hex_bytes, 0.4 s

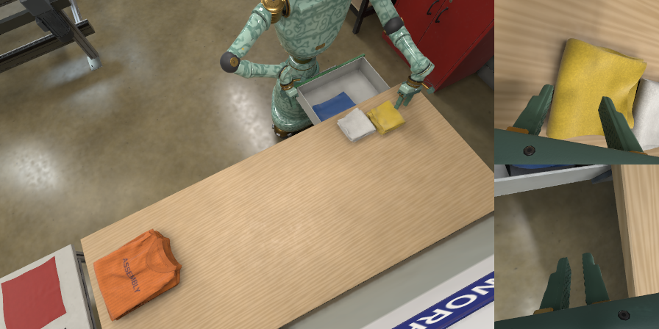R 129 1332 847, 26 89 -37, 39 -45 -80, 16. L 676 1306 801, -14 93 -36, -86 -29 -42, 55. Base. Camera 2189, -9 93 36, 100 9 0

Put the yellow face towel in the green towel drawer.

800800800800800800DB47B88018D38008008007F4800800800
